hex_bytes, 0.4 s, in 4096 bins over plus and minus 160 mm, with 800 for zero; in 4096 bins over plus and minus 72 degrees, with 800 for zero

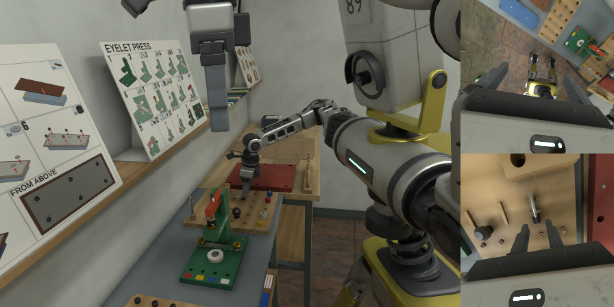R 19 552 1022, -17 98 5, 27 0 96, 34. L -21 81 382, 0 100 0, -4 0 100, 110. Base. Camera 1429, -3 35 94, 100 8 0

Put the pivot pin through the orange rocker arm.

7F87FA906800800800B1A800800800800800800000800800800
